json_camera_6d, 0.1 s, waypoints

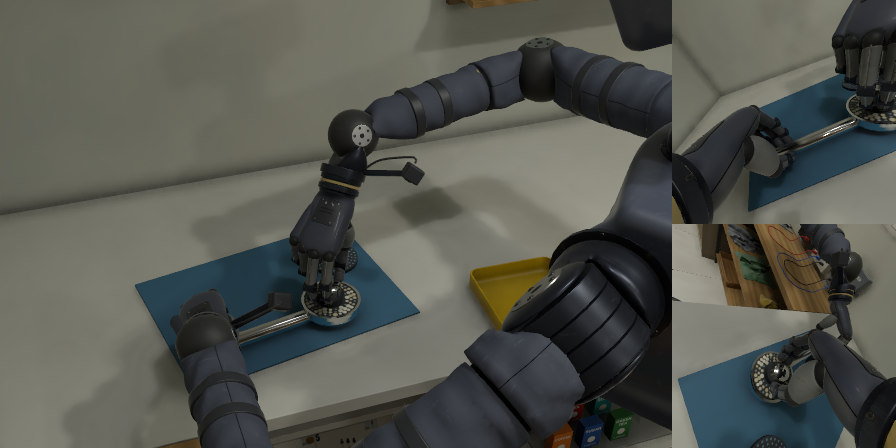R -7 89 1359, 0 81 59, -44 53 -73, 36, tips 15 21 124, 24 72 125, 7 72 125, -10 40 64, -21 39 58. L -151 162 1315, 18 51 84, 45 71 -54, 13, tips 15 -31 124, 22 -58 125, 4 -60 125, -13 -60 121, -28 -56 109. Base. Camera 926, 0 -81 -58
{"right": {"position": [-0.007, 0.089, 1.359], "rotation": [0.900, 0.257, -0.352, -0.436, 0.529, -0.728], "gripper": 0.036, "thumb": [0.015, 0.021, 0.124], "index": [0.024, 0.072, 0.125], "middle": [0.007, 0.072, 0.125], "ring": [-0.010, 0.040, 0.064], "little": [-0.021, 0.039, 0.058]}, "left": {"position": [-0.151, 0.162, 1.315], "rotation": [0.871, -0.480, 0.103, 0.455, 0.711, -0.537], "gripper": 0.013, "thumb": [0.015, -0.031, 0.124], "index": [0.022, -0.058, 0.125], "middle": [0.004, -0.060, 0.125], "ring": [-0.013, -0.060, 0.121], "little": [-0.028, -0.056, 0.109]}, "base": [0.000, 0.000, 0.000]}

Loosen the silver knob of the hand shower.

{"right": {"position": [-0.008, 0.090, 1.359], "rotation": [0.621, 0.462, -0.633, -0.784, 0.367, -0.501], "gripper": 0.036, "thumb": [0.016, 0.021, 0.124], "index": [0.023, 0.073, 0.125], "middle": [0.007, 0.072, 0.125], "ring": [-0.010, 0.041, 0.066], "little": [-0.021, 0.040, 0.060]}, "left": {"position": [-0.150, 0.163, 1.316], "rotation": [0.871, -0.480, 0.105, 0.456, 0.710, -0.537], "gripper": 0.000, "thumb": [0.018, -0.060, 0.112], "index": [0.020, -0.043, 0.119], "middle": [0.005, -0.051, 0.121], "ring": [-0.012, -0.054, 0.119], "little": [-0.028, -0.056, 0.109]}, "base": [0.001, 0.000, -0.001]}
